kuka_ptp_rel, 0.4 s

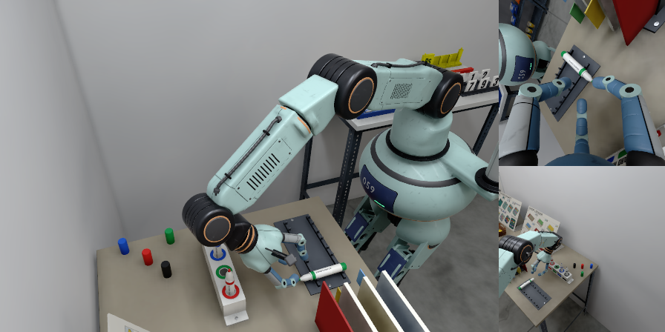R joints -13 58 57 15 98 15, 466 178 76, -66 13 -74, 74 -5 -67, 38, tips 0 -27 146, 24 14 147, -23 13 146. Torso joints 291. Base. Camera 772 593 759, -34 -70 -63, -90 44 0

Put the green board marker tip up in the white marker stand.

PTP_REL {A1 -0.11, A2 1.85, A3 -0.74, A4 0.74, A5 0.31, A6 0.20}
GRIP(38.0)
